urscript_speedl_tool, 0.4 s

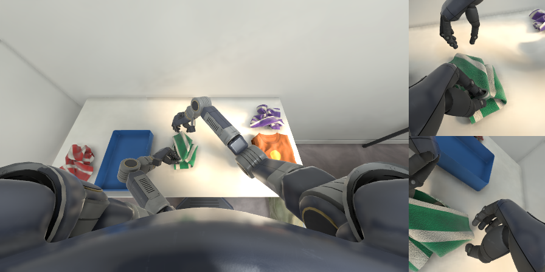R -120 656 384, 4 100 0, -99 4 12, 36, tips 15 21 125, 21 72 126, 4 72 125, -13 73 122, -28 75 109. L -137 667 213, 57 82 -10, -6 -8 -99, 0, tips 17 -38 125, 21 -51 126, 9 -53 127, -13 -47 122, -27 -49 110. Base. Head 0 62. Camera 746, 0 88 47, 100 0 0

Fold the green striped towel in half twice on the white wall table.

speedl(in_tool([0.030, 0.073, 0.048, 0.03, -0.01, -0.56]), a=5) # right
rq_move(160) # right
set_thumb([0.000, 0.000, 0.000]) # right
set_index([0.000, 0.000, 0.000]) # right
set_middle([0.000, 0.000, 0.000]) # right
set_ring([0.000, 0.000, 0.000]) # right
set_little([0.000, 0.000, 0.000]) # right
speedl(in_tool([-0.001, 0.000, 0.000, 0.00, 0.00, 0.00]), a=5) # left
rq_move(253) # left
set_thumb([0.000, 0.000, 0.000]) # left
set_index([0.000, 0.000, 0.000]) # left
set_middle([0.000, 0.000, 0.000]) # left
set_ring([0.000, 0.000, 0.000]) # left
set_little([0.000, 0.000, 0.000]) # left
set_base([0.000, 0.000, 0.000])
set_head([0.00, 0.00])
